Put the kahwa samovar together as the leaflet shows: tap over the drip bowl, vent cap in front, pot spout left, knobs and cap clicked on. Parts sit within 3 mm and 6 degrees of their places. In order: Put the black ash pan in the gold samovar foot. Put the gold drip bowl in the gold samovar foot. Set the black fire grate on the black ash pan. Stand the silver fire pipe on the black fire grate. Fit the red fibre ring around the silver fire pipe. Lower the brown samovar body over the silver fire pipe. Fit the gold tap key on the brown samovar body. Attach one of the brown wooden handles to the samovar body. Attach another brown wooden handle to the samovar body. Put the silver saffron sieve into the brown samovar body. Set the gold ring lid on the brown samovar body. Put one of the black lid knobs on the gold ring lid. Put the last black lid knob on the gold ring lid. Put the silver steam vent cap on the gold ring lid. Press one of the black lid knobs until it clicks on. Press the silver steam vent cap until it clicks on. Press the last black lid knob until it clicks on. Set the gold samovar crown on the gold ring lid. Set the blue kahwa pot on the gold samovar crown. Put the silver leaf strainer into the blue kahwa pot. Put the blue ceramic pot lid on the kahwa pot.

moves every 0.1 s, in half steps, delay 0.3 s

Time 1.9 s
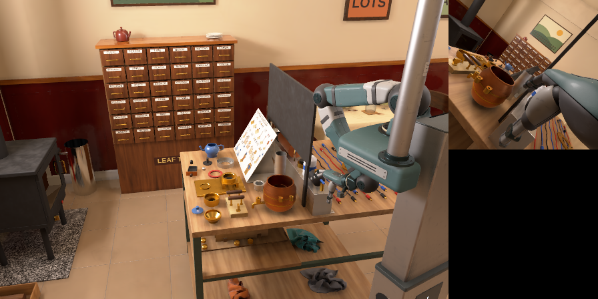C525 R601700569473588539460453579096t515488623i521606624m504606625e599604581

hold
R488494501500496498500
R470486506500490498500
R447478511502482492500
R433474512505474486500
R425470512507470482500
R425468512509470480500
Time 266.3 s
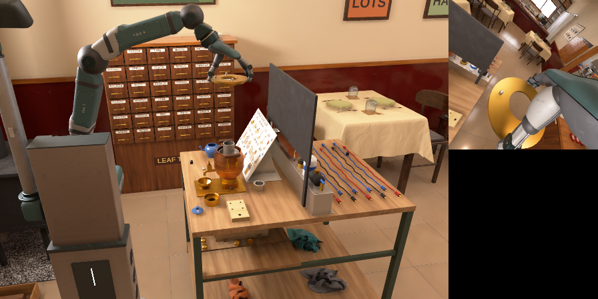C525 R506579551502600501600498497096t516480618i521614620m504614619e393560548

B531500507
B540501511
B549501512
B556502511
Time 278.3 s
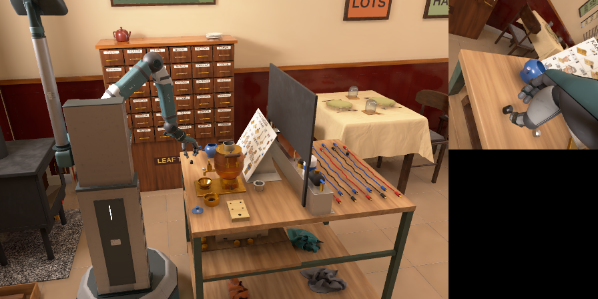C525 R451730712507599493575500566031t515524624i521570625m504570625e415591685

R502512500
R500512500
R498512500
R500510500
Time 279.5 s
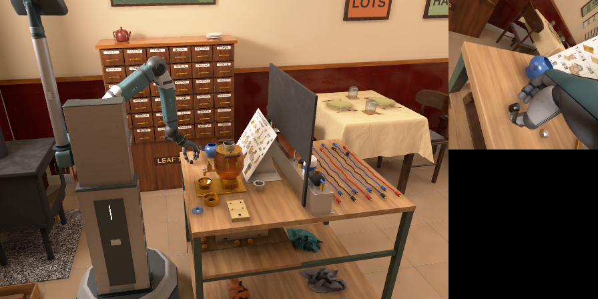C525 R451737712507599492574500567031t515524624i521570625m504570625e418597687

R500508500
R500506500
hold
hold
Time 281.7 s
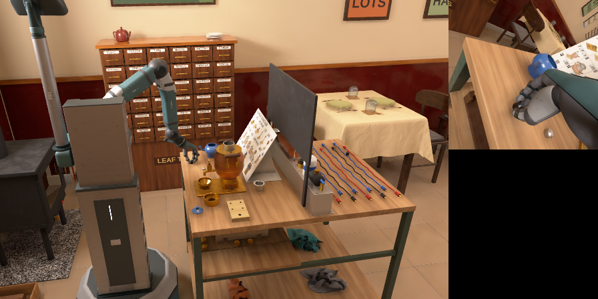C525 R451739712507599492574500567012t515533624i521561625m504560624e419599687

R500468500
R500480500
R498490500
Rt501506498m500499500
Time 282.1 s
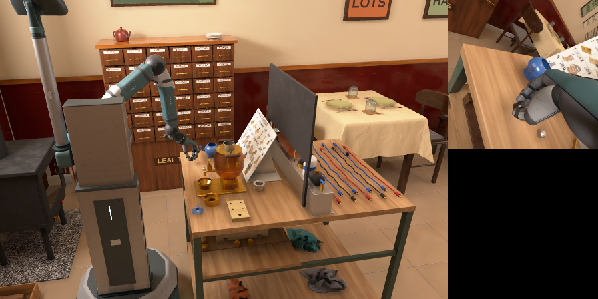C525 R451734712507599492574500567012t515533624i521560625m504560624e416594686

Rt501507498i500494498
hold
R506492492500504500500
R513476481500508502500
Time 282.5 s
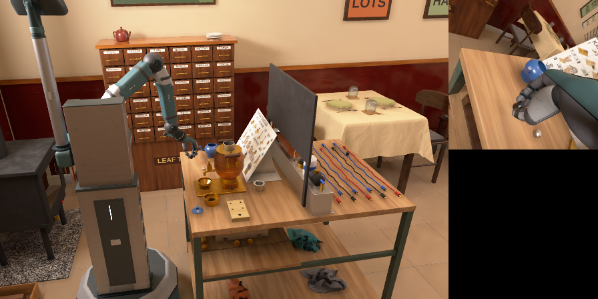C525 R451731712507599492574500567012t515533624i521560625m504560624e415592685

R522454463500512500500
R531436450500516500500
R537426438500518500500m500498499
R540422434500520500500t501508498i500494498
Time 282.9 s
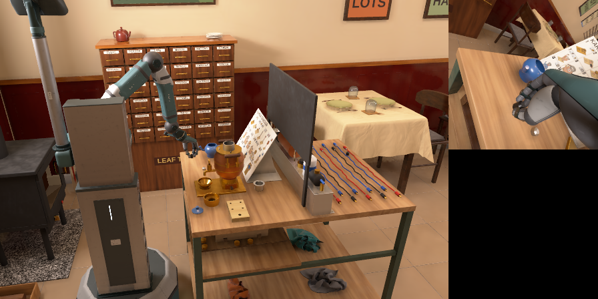C525 R452729710506599492576501565012t515533624i521560625m504560625e414590683

R542420430500520500500i500493498
R544420428498520500500
R544422426498520500500t502509498
R544422426498520500500
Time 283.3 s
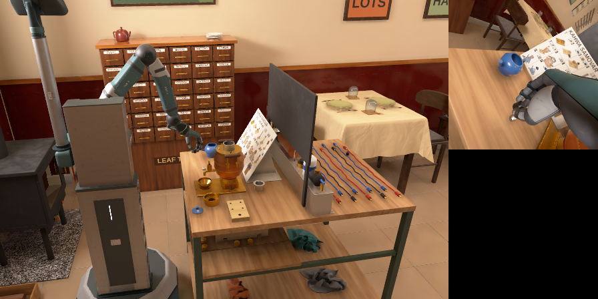C525 R459715699505600492583500555012t515533624i521560625m504559624e408579672

R546424424500520500500
R548428422500520500500
R550434421498520500500
R552436419498520500500
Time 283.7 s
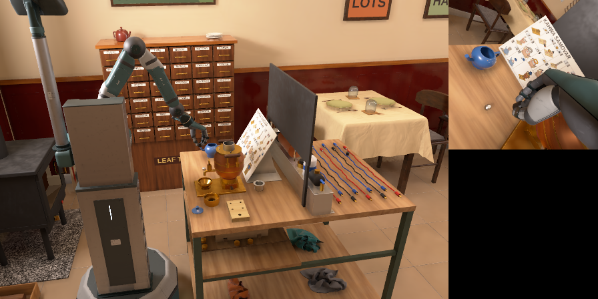C525 R468698685504600491590500543011t515534624i522560625m504559624e399569660

R556442417500520500500
R560448417500520500500
R567456415498518500500
R571462414498518500500
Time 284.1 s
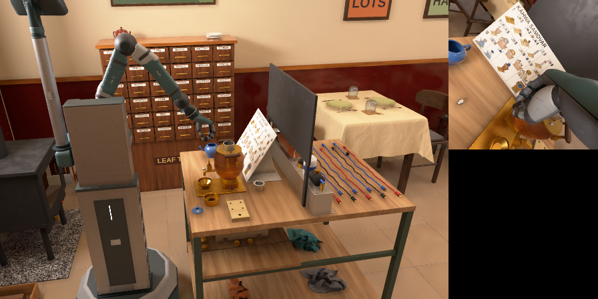C525 R477684669502600490596500529011t515534624i522560625m504559624e392565653

R572474418500518500500
R574486422500516498500
R568502431498512498500
R557518443498510500500
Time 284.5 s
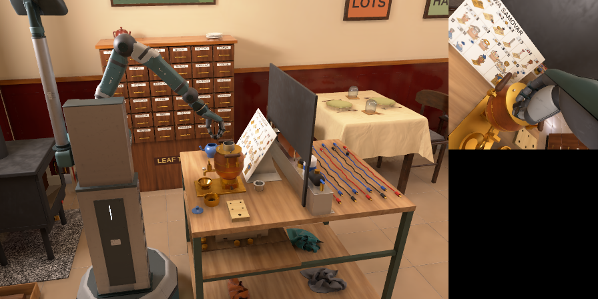C525 R491674653501599490599501516011t515534624i522560625m504559624e394566648

R540528460
R523532479500504498500
R509524490
R502512496
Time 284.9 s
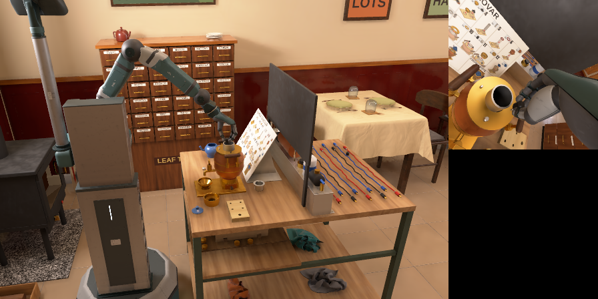C525 R504674639500599490600501507011t515534624i522560625m504559624e404571644

hold
hold
hold
R498502500
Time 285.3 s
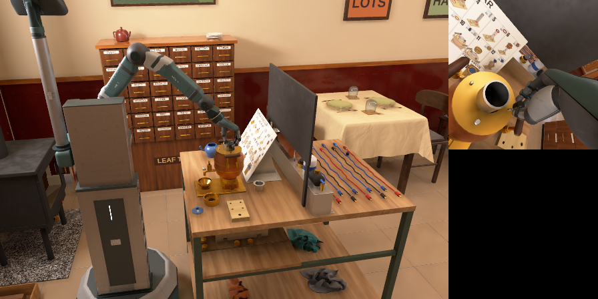C525 R508679636500599490600500505011t515534624i522560625m504559624e408574642

R498506500498498500500
R498510500i499492497m500498500
R498510500
R498510500
R498510500
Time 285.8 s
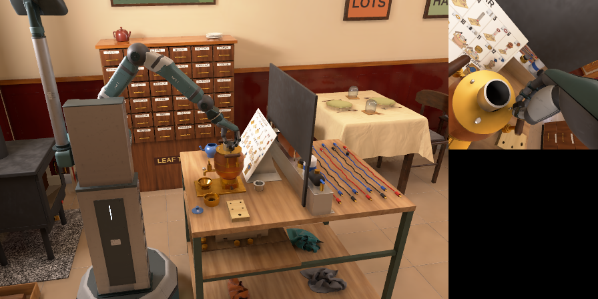C525 R507680636500599489600500505011t515534624i522560625m504559624e408574642

R500510500
R500510500
R500510500
R500510500
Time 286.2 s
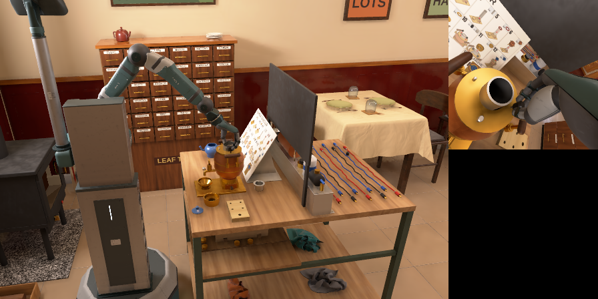C525 R507683636500599489600500506011t515534624i521560625m504559625e409575642

R500510500
R500512500
R498512500
R502494500
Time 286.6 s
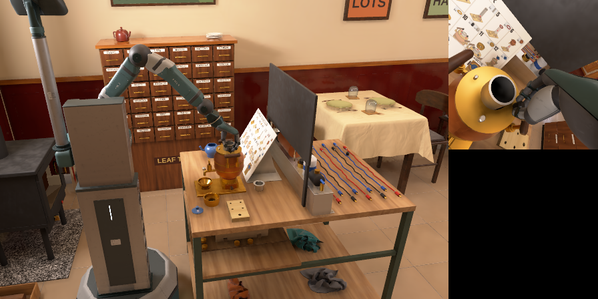C525 R507684636501599489600500506011t515534624i521560625m504559625e410576642

hold
R500492500
hold
hold
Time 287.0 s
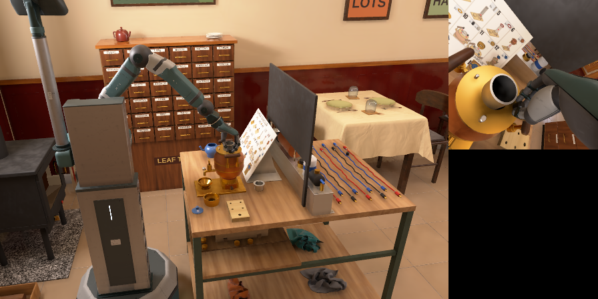C525 R507684636500599489600500506011t515534624i521560625m504559625e410576642

hold
R500502500
R500506500
R500508500
R500506500
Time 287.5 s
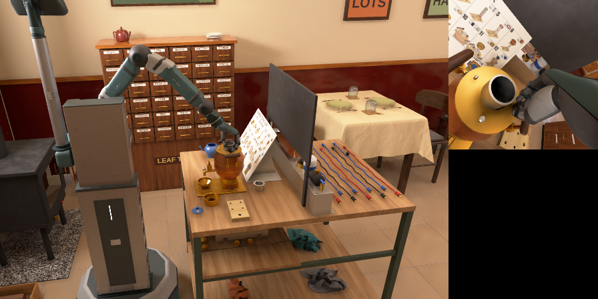C525 R507684636500599489600500506011t515534624i521560625m504559625e410576642

R500504500
hold
Rt501505499i500496499m500499500
Rt501500500i500500501m500500501
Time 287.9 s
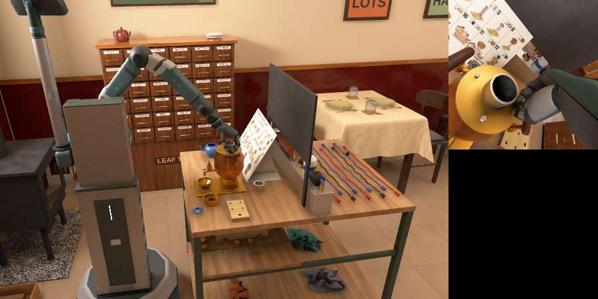C525 R507686636500599489600500506011t515534624i521560625m504559625e411576642

Rt500498500i500502500m500502500
Rt500496500i500504500m500505500
Rt500496499i500505499m500505499
Rt500497500i500503500m500505500
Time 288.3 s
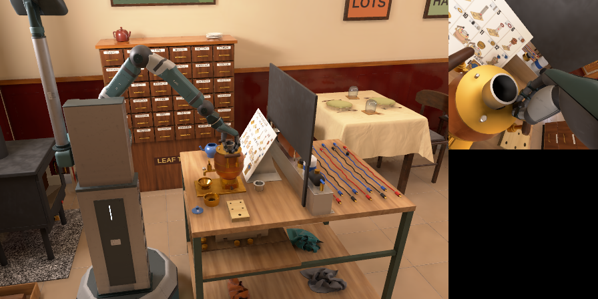C525 R507686636500599489600500506013t516532624i521561626m504559626e411576642

Rt500498500i500502500
hold
Rt500499500
hold
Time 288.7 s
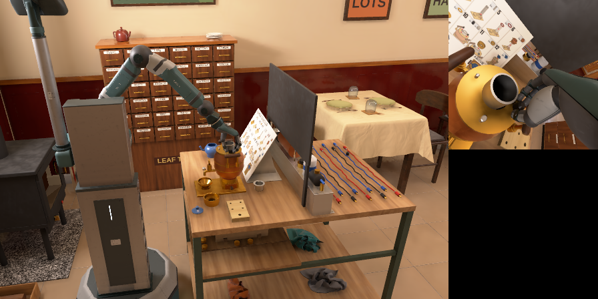C525 R507686636500599489600500506022t515528624i521565625m504565625e411576642

hold
R498480500i500501500
R496458500500502498500t500496500i500505500m500505500
R486444501
R470446502
R440456505500500502500
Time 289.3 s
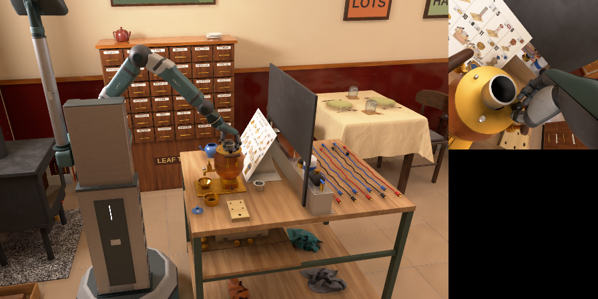C525 R507682636501599489600500505026t515527624i522567625m504567625e409575642

R412470505
R396482506
R389492508
R393506508
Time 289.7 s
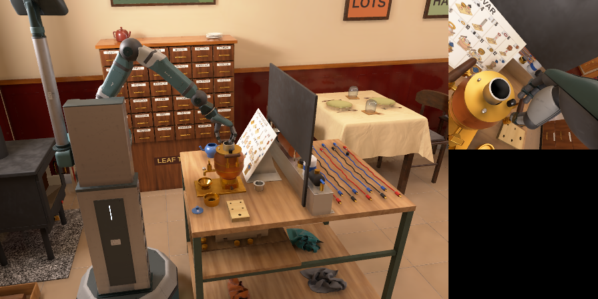C525 R499673636501599489600500505032t515524624i522571625m504571625e401569643

R402518507
R416526506
R432526504
R452522503
